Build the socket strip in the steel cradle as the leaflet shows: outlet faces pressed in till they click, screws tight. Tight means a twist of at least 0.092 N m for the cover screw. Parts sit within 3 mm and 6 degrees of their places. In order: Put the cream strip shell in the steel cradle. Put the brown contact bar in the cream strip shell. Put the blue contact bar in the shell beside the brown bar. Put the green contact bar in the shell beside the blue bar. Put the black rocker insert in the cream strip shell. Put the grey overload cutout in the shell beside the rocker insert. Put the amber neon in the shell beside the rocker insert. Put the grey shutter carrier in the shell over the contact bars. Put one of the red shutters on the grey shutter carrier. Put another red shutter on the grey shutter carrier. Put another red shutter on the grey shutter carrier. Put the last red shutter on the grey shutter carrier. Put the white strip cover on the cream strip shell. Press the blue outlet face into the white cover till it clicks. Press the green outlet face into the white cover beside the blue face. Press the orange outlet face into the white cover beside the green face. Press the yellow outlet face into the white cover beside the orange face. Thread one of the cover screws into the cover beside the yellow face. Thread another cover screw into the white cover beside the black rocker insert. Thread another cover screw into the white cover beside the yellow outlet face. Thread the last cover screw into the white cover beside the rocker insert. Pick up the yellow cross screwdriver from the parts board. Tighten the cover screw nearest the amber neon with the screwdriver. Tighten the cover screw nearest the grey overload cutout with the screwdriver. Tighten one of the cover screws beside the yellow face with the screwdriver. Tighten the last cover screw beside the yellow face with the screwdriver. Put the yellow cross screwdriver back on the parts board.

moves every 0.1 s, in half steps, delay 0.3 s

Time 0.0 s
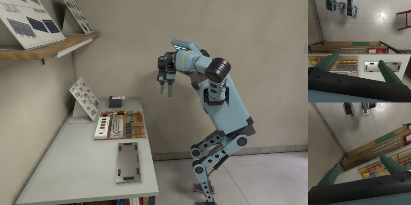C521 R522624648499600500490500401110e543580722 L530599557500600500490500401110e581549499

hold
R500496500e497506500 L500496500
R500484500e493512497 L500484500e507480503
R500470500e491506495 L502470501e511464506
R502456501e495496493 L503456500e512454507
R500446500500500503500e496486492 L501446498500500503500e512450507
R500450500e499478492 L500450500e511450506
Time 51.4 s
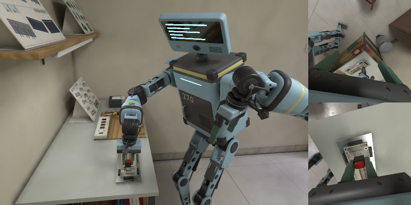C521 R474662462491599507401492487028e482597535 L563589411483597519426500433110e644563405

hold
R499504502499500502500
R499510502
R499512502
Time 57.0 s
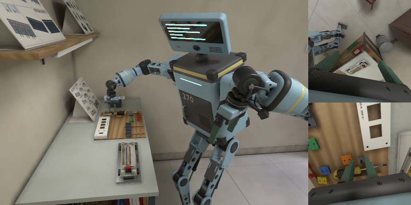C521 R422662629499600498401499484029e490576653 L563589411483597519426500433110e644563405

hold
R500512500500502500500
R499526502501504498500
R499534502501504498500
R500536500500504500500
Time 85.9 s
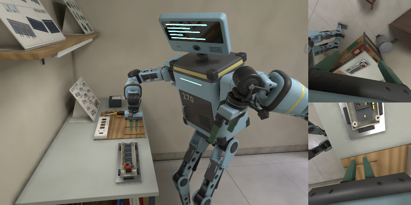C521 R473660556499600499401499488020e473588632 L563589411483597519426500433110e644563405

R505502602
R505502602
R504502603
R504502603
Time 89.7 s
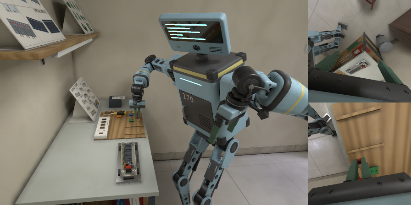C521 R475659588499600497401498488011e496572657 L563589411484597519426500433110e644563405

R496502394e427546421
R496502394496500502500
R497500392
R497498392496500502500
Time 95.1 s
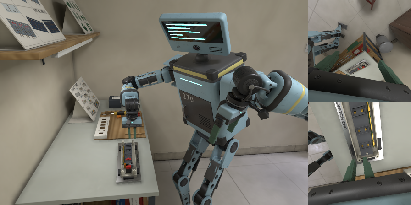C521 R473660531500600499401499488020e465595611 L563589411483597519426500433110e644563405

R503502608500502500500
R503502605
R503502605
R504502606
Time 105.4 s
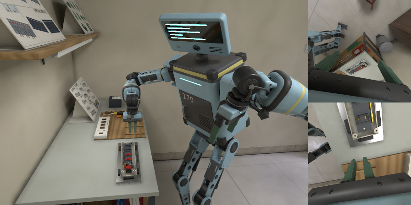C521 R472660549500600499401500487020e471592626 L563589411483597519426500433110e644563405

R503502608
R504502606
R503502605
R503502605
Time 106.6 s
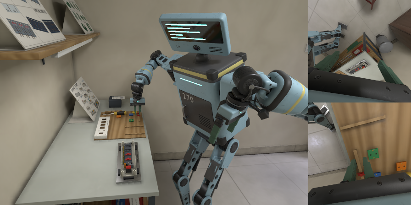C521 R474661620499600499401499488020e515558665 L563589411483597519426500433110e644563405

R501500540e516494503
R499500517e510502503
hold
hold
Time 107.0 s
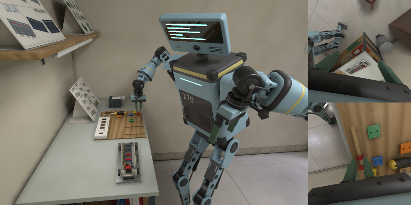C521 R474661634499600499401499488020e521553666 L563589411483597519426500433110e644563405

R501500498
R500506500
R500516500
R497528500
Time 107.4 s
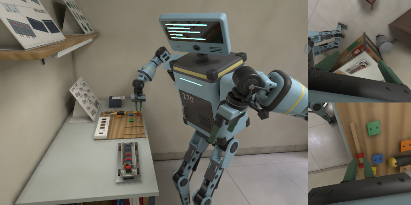C521 R474661635499600499401499488020e522553666 L563589411483597519426500433110e644563405

R499536502
R500538500
R500530500
R500518500
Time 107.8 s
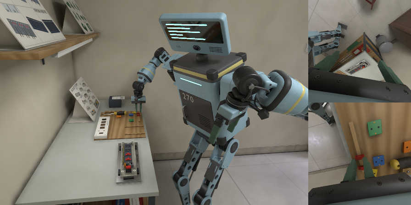C521 R474667635499600499401499488020e518556666 L563589411483597519426500433110e644563405

R500508500
hold
hold
R500500500500500500480
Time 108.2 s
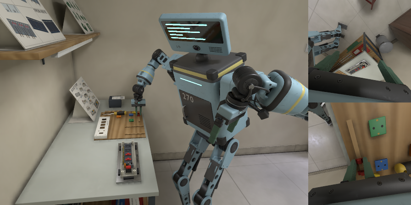C521 R474672635499600499401499488020e515558665 L563589411483597519426500433110e644563405

hold
hold
hold
hold
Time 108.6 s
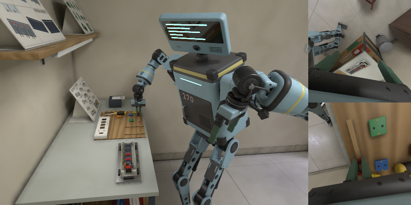C521 R474672635499600499401499488011e515558665 L563589411483597519426500433110e644563405

hold
R500480500
R500458497
R500442484
R500436464e529484505
R497458433497500500500
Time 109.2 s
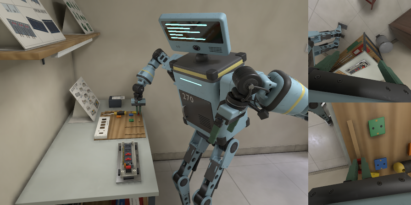C521 R474667635499600499401499488011e518555666 L563589411483597519426500433110e644563405

R494488408
R494502395497500500500
R494502393496500502500
R494502395
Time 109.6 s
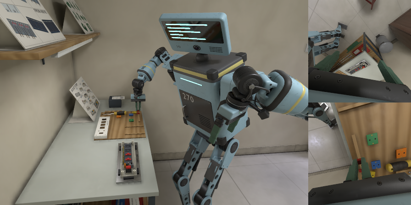C521 R473658621499600498401499488011e517556666 L563589411483597519426500433110e644563405

R494502395496500502500
R496502394496500502500
R496500394496500502500
R494500395
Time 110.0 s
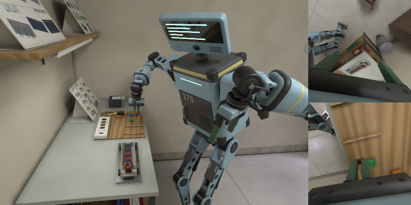C521 R472658597498600495401497488011e503566661 L563589411483597519426500433110e644563405

R494500395496500502500
R494502395
R494502395496500502500e433548420
R496500394
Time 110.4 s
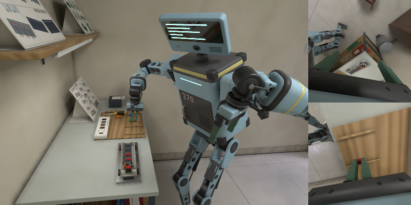C521 R471658574497600493401496488011e487579650 L563589411483597519426500433110e644563405

R494498395497500503500
R496500397496500502500
R494502395
R496502394497500500500
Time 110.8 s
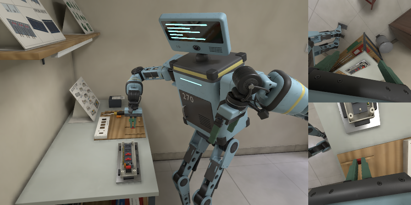C521 R470658550496600491401495488011e473590632 L563589411484597519426500433110e644563405

R496500394496500502500e469522401
R494500395496500502500
R495500398496500502500
R497504408496500502500
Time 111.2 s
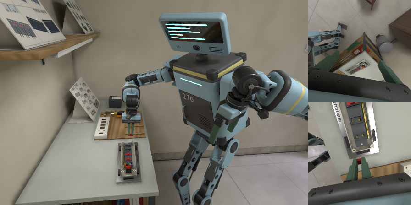C521 R469659527495599489401494488011e465597610 L563589411484597519426500433110e644563405

R497512423
R498522455
R500530484
R498522499
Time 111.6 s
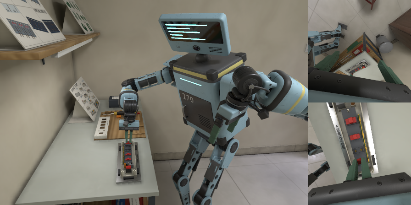C521 R469660506494599487401493488011e463600591 L563589411483597519426500433110e644563405

hold
hold
R502500501
hold
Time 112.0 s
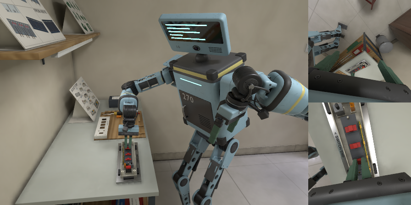C521 R468664504494599487401493488011e464602589 L563589411483597519426500433110e644563405

R501506498
R501512498500498500500
R501512498
R500510500
R502506504
R503502505503500500500
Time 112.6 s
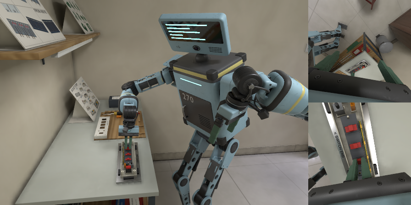C521 R469666504494599487401493488011e464603589 L563589411483597519426500433110e644563405

R502504504515500494500
R500504500523500490500
R500504497519500492500
R499504494
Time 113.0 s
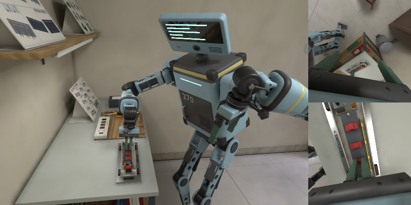C521 R469667505495599489401494487011e464603587 L563589411483597519426500433110e644563405

hold
R500502500500500500500
hold
hold
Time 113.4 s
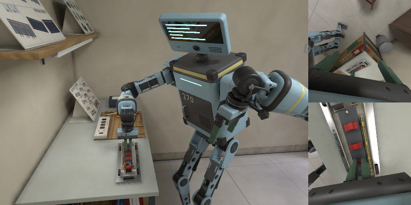C521 R469667504499600500401499487011e464603581 L563589411483597519426500433110e644563405

R500502500500500500510
R500502500500500500506
hold
hold
R500492500
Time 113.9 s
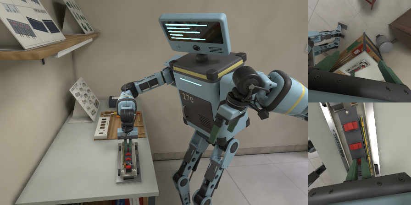C521 R469667504500600500401500487018e464603581 L563589411483597519426500433110e644563405

R500472500
R499460517
R501464547
R503476577500500500503
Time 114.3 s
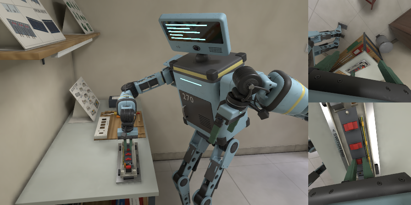C521 R469666504500600500401500487017e464602582 L563589411483597519426500433110e644563405

R503490595
R503500605
R503504605
R503502605e523472603
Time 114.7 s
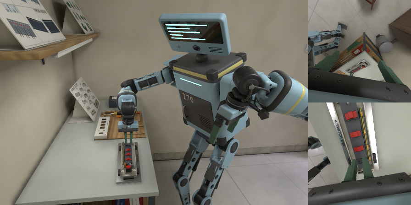C521 R469659517499600500401499487020e463598597 L563589411483597519426500433110e644563405

R503502605
R503502605
R504504606500500500500
R504502606
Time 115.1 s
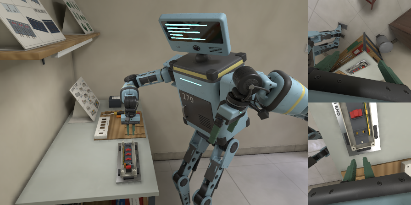C521 R470659540499600500401499487020e468593620 L563589411483597519426500433110e644563405

R503502605
R503502605
R504500606
R503500605
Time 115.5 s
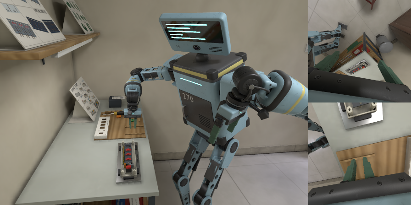C521 R471660564499600499401499487020e480585642 L563589411483597519426500433110e644563405

R503502605
R504502606
R504502606e574448542
R503502605
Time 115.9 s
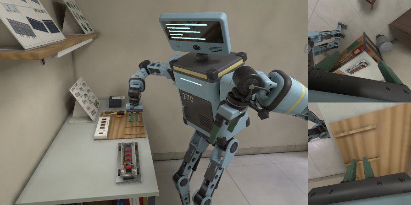C521 R471661587499600499401499487020e495572657 L563589411483597519426500433110e644563405

R503502605
R504502606
R503500605
R503500602e545470508
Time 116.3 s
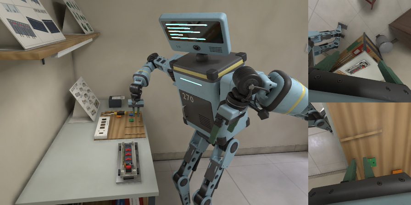C521 R472661611499600499401499487020e511561664 L563589411483597519426500433110e644563405

R502502597498502499500e541478507
R502502581e529484503
R500500557e519490502
R501500531
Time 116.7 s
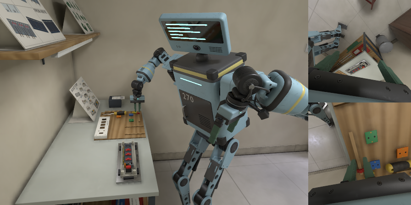C521 R472662634499600499401499487020e521553666 L563589411483597519426500433110e644563405

R500500513
hold
R500500500
hold
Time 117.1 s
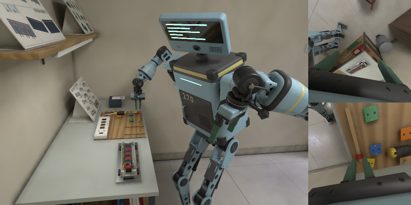C521 R472662645499600499401499488020e524552667 L563589411483597519426500433110e644563405

R500506500
R500518503
R500530503500498500500
R500538500
R500538500
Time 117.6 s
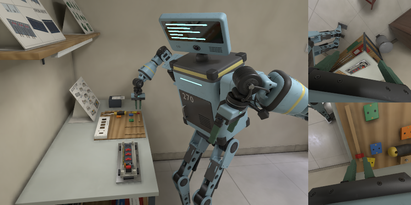C521 R473663645499600499401499488020e523553667 L563589411483597519426500433110e644563405

R500528500
R500516500
hold
hold
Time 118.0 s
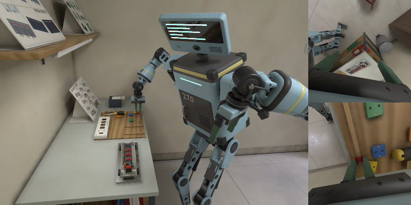C521 R473671646499600499401499487020e518556666 L563589411483597519426500433110e644563405

R500502500500500500480
hold
hold
hold
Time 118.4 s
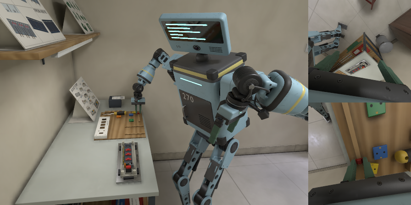C521 R473672646499600499401499487020e518556666 L563589411483597519426500433110e644563405

hold
hold
R500482500
R501460498
R500442484e533478504
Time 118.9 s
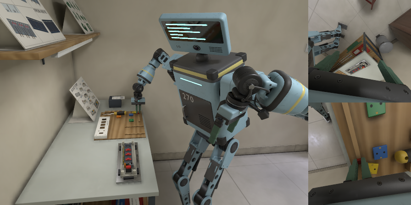C521 R473672645499600499401499487011e518556666 L563589411483597519426500433110e644563405

R499436466503500500500e529482503
R497458433e500498500
R494486408504500498500e467518496
R493502397e449532493
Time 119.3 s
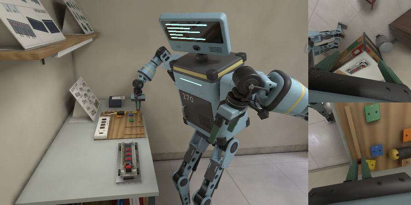C521 R473660642499600500401499487011e524552667 L563589411483597519426500433110e644563405

R494504395501500498500e443542488
R496500397503500500500
R496500397503500500500
R496502397501500498500
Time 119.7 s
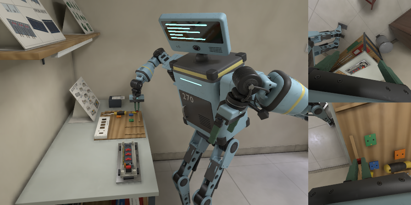C521 R471659620500600502401501487011e514558665 L563589411484597519426500433110e644563405

R494502395501500498500
R496500394503500500500
R497500395503500500500
R496502397503500500500
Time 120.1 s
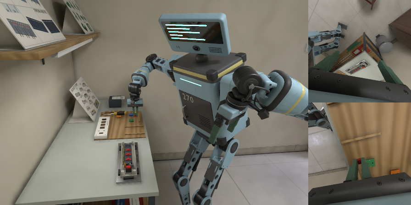C521 R471659597501600503401502487011e498570659 L563589411483597519426500433110e644563405

R496502397504500498500e426556423
R494500395
R494500395501500498500
R496504397501500498500
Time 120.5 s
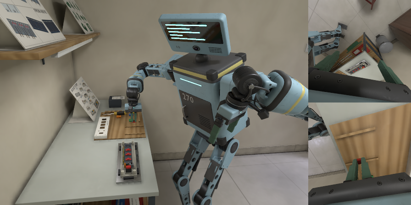C521 R470659573502600506401503487011e481584644 L563589411483597519426500433110e644563405

R496500397503500500500
R497500395503500500500
R497500395503500500500e466524393
R494500395503500500500e472516391
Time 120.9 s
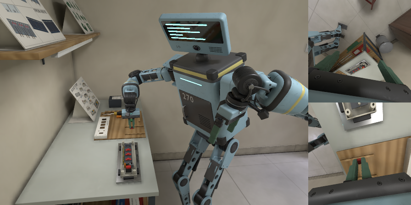C521 R469659550503600508401504487011e469594623 L563589411484597519426500433110e644563405

R495502398501500498500
R497506408501500498500
R497510423
R498522455500498500500
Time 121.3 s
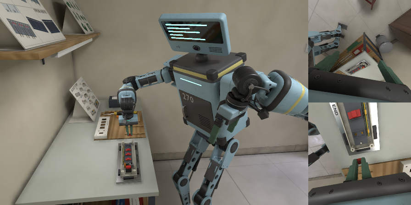C521 R468659527504599511401506488011e463598599 L563589411483597519426500433110e644563405

R498530483
R500522497500500500500
hold
hold
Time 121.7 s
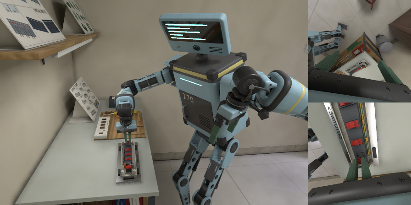C521 R468663516505599512401506487011e464601587 L563589410483597519426500433110e644563405

R500506500
R500510503500498500500
R500512503
R500510500
R498506496
